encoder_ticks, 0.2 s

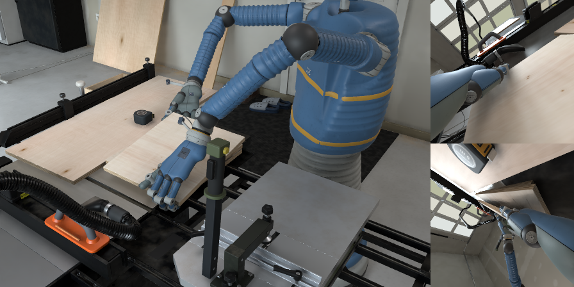R joints 88 30 53 88 65 -48 24, 727 56 208, 21 70 68, 9 68 -73, 45, tips 93 165 119, 47 228 155, 8 244 162, -31 232 155. L joints 117 33 23 92 -115 -47 118, 780 486 -6, 3 2 -100, -70 -71 -4, 0, tips 106 -153 126, 41 -130 168, 8 -129 175, -23 -126 169. Torso joints 294. Camera 841 1773 962, -14 -85 -50, -99 15 1
3055,2391,2648,3050,2784,1506,2317,45,93,165,119,47,228,155,8,244,162,-31,232,155,3383,2423,2308,3098,738,1510,3396,0,106,-153,126,41,-130,168,8,-129,175,-23,-126,169,294

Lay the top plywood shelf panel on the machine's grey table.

3043,2387,2656,3041,2785,1488,2313,42,90,167,119,48,224,160,8,244,163,-31,231,156,3391,2418,2306,3106,730,1500,3403,0,106,-152,127,40,-119,160,8,-121,169,-23,-116,161,295
